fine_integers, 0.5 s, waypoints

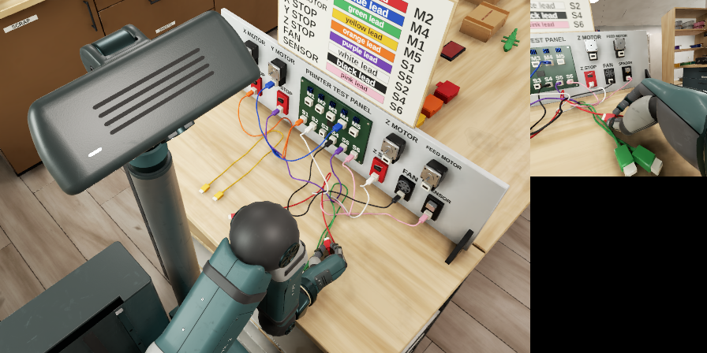R -17 517 16, -53 66 -53, 58 74 33, 2, tips 17 35 124, 16 60 126, 7 44 66. Base. Camera 296 27 1009, -45 42 -78, 69 73 -1
-1689,51673,1580,-5346,-21646,-7403,163,1711,3522,12419,1560,6001,12617,673,4368,6570,0,0,0

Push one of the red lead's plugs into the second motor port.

3,53028,1301,-7433,-20964,-5442,0,1617,4215,12270,1660,5101,12317,673,4468,6370,-1,0,0
